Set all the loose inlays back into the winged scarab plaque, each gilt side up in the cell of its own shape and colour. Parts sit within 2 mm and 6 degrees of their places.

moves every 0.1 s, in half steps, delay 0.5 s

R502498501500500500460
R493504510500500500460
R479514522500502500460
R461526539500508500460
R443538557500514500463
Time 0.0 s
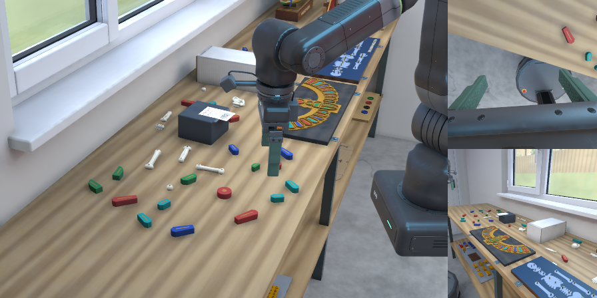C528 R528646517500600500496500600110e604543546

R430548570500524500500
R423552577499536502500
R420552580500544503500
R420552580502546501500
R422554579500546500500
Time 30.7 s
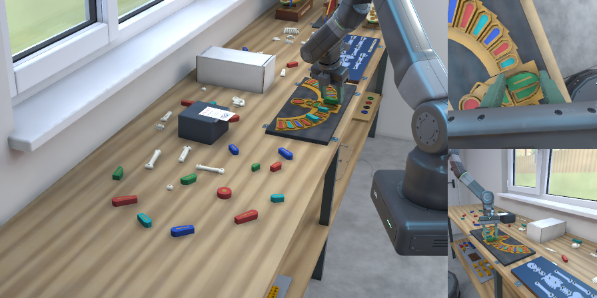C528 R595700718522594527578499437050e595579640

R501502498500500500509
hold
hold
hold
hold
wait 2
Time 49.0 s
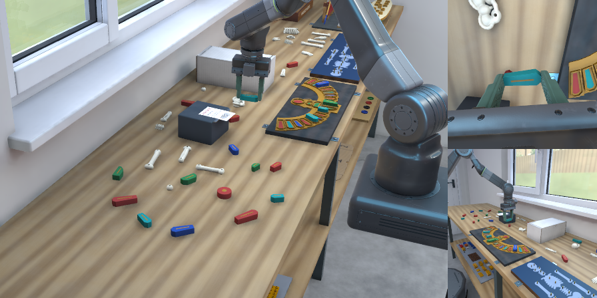C528 R528692696500600500596500471055e563573635

R554500468500568500500
R563506462500564500500
R569514457500556500500
R555522466500536500500
R533526479500516500500
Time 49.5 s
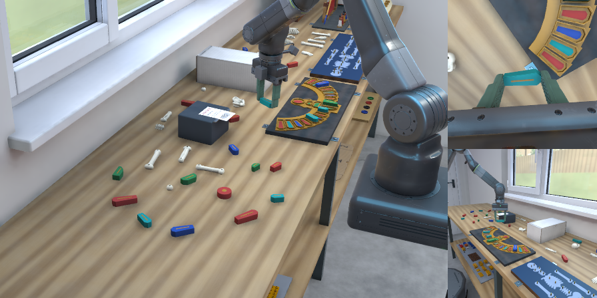C528 R542692688500600500558500418055e570566632

R514520491
hold
R501498498500500500500
hold
R500500497
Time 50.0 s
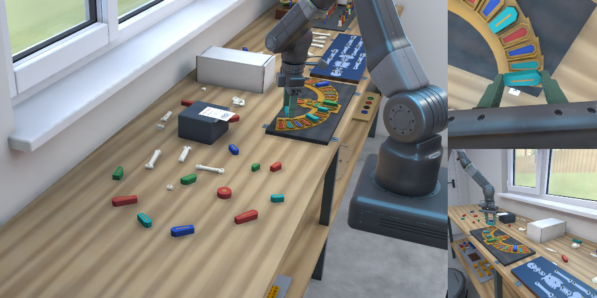C528 R557696680500600500514500401055e576561629

R497512498
R497524498502500501500
R497526498
R500518497
hold
R501502498
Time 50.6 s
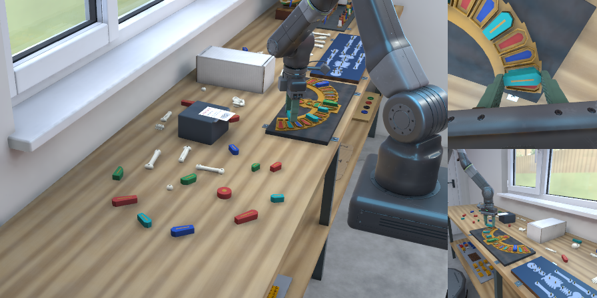C528 R558698679500600500513500401055e576562631

hold
hold
R500500497502500501510
R500500497502500501509
hold
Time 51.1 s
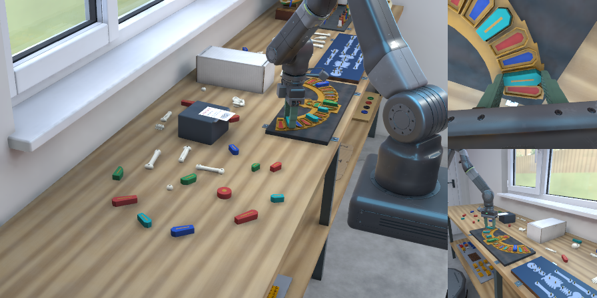C528 R558703679500600500513500401055e573565633

R500500497500500500500
hold
hold
R501498498
hold
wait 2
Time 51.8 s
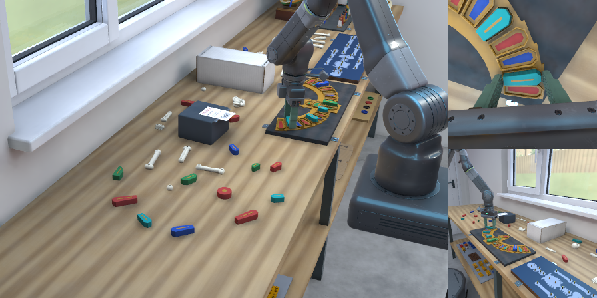C528 R558703679499600501513501401065e573565633

hold
R500478497
R495460494
R473448473500498500500
R448450449500494500490
R427460431500488500500
R416474422500484500500
R411482419500482500500
R412484417498480499500
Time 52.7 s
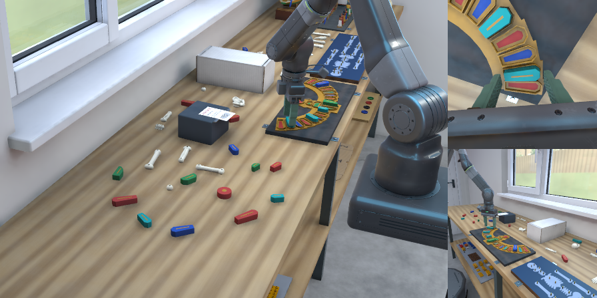C528 R556698678499600501513501401064e575561628

R412490417498478499500
R414502421499480502500
R426530432499484502500
R444554448499488502500
R468558469499492502500
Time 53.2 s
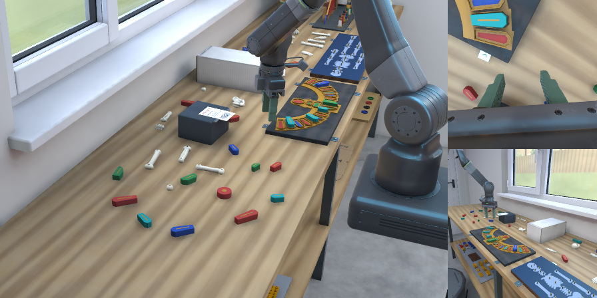C528 R537690661500600501524501403054e570557615

R490546487
R500526497
hold
R501498498500500500500
hold
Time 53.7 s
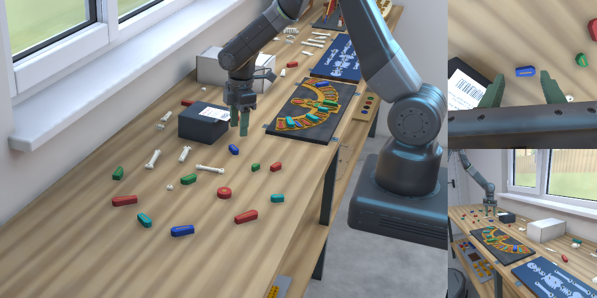C528 R517695642500600500540500408054e557561605

R502500501
R503512502
R504522501
R503524500
R501520498
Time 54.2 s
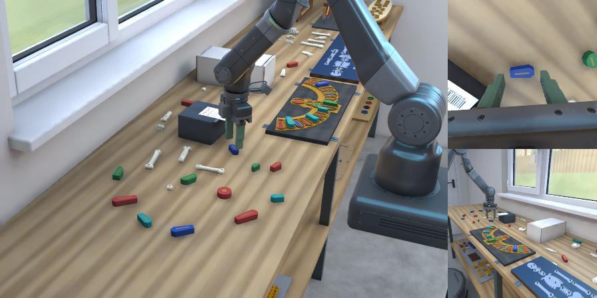C528 R515702640500600500541500409054e552565606

R501512498
hold
hold
R500498500500500500477
hold
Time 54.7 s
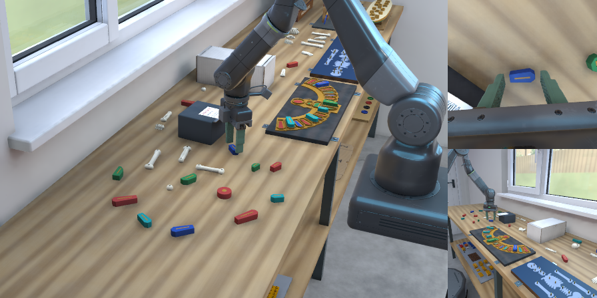C528 R515705640500600500541500409054e550567607

hold
R503498500
hold
hold
hold
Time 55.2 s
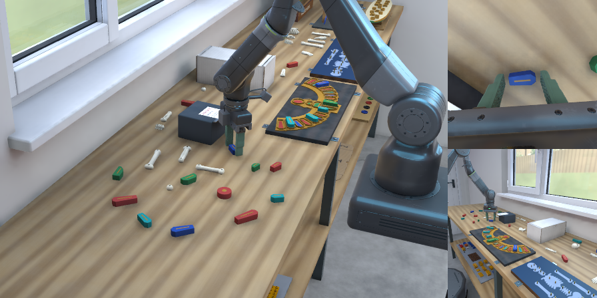C528 R515707640500600500541500409054e549568608

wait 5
R502480501
R505460504
R520438513500498500500
R537428527500496500500
R563442546500492500500
R584468565500488500500
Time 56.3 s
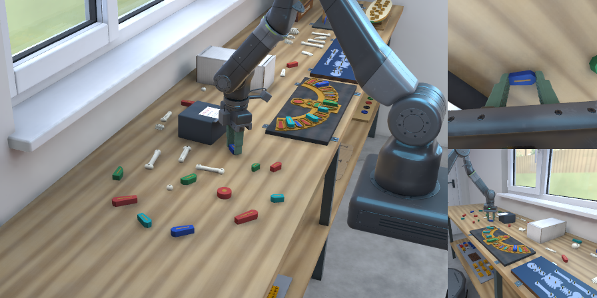C528 R515707640500600500541500409039e549568608

R592488574500484500500
R595496573501480498500
R595498573501480498500
R595498573501480498500
R595500573501480498500
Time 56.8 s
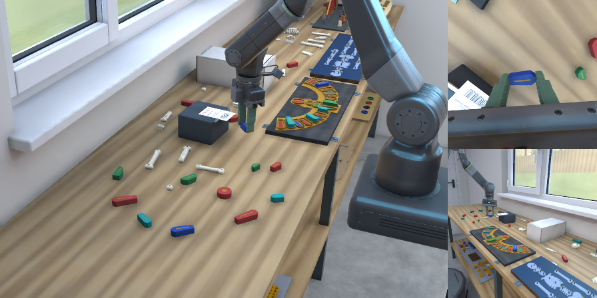C528 R525692648500600500546500411039e562559608

R594500572501480498500
R594500572501480498500
R594500572501482498500
R589508568500486500500
R578518560500490500500
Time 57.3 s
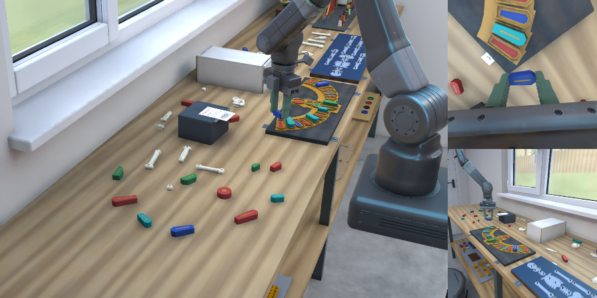C528 R551691669500600500561500421039e574557620

R553528539
R527530520503498500500
R510520507
hold
hold
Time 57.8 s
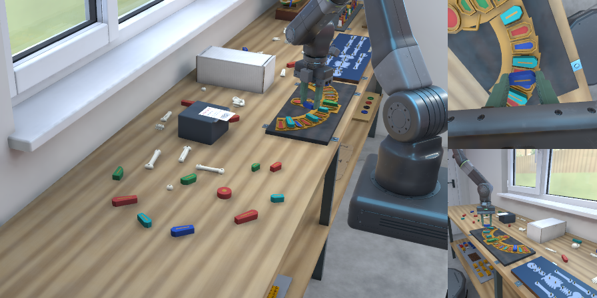C528 R575693689500600499573500431039e586559633

hold
hold
R499512494
R500524493
R499526494
R500516497
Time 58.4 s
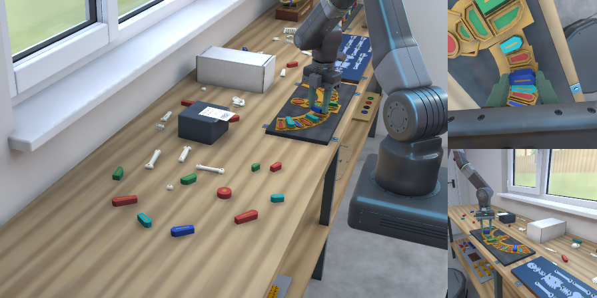C528 R580698693500600500574500433039e588563640

R500508497
hold
hold
R500500497500500500510
R501500498500500500509
hold
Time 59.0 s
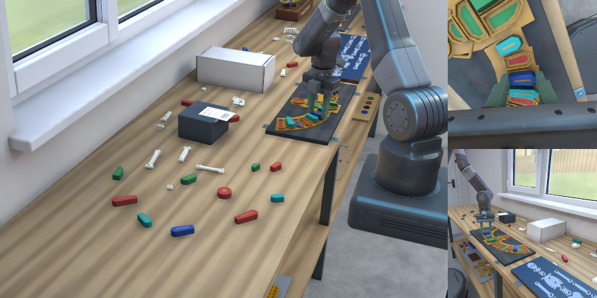C528 R580703693500600500574500432039e586566643

hold
R500498497
hold
hold
hold
hold
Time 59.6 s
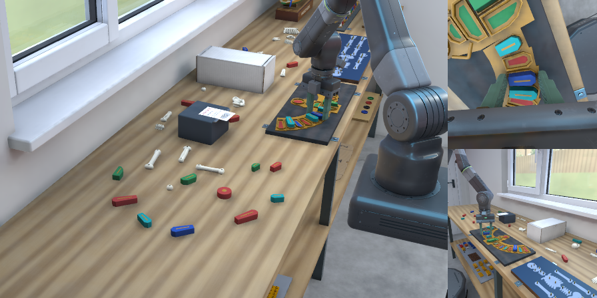C528 R580703693500600500574500432048e586566643

hold
R500478497
R496458492
R477444468
R455446444500500500510
R434462421
R424484408500502500500
R420496403
R421498402499502502500
R421498402499504502500
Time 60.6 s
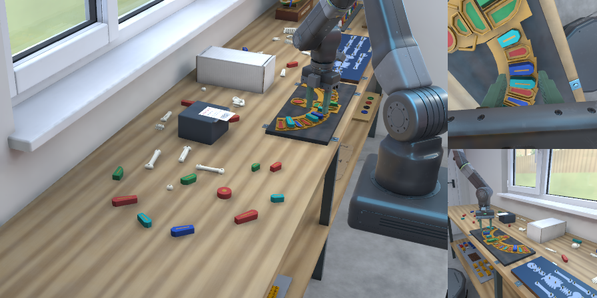C528 R578696690500600500574500432048e587561637

R421500402499506502500
R420500403
R420500403500504500500
R420500400500506500500
R418500402
